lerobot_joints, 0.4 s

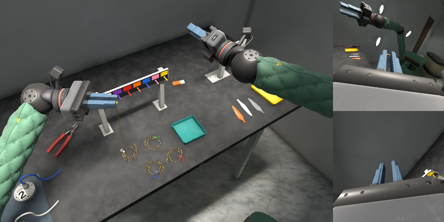R joints 156 15 -106 97 54 -16 -25, 572 306 450, 54 84 4, 48 -27 -83, 20. L joints 62 124 -22 114 26 69 -57, 298 458 369, 22 -97 4, -98 -22 2, 11. Torso joints 175. Camera -78 190 845, 62 19 -76, 30 -96 0
{"right_j1.pos": 156.3, "right_j2.pos": 14.8, "right_j3.pos": -105.5, "right_j4.pos": 97.3, "right_j5.pos": 54.0, "right_j6.pos": -16.0, "right_j7.pos": -24.8, "right_grip.pos": 18, "left_j1.pos": 62.0, "left_j2.pos": 123.6, "left_j3.pos": -21.6, "left_j4.pos": 114.0, "left_j5.pos": 26.2, "left_j6.pos": 69.4, "left_j7.pos": -57.0, "left_grip.pos": 10, "t1.pos": 174.9}

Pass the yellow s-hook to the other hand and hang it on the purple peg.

{"right_j1.pos": 156.2, "right_j2.pos": 14.9, "right_j3.pos": -105.5, "right_j4.pos": 97.2, "right_j5.pos": 54.0, "right_j6.pos": -16.0, "right_j7.pos": -24.8, "right_grip.pos": 18, "left_j1.pos": 60.3, "left_j2.pos": 125.9, "left_j3.pos": -22.0, "left_j4.pos": 114.1, "left_j5.pos": 28.4, "left_j6.pos": 70.5, "left_j7.pos": -59.5, "left_grip.pos": 8, "t1.pos": 176.0}
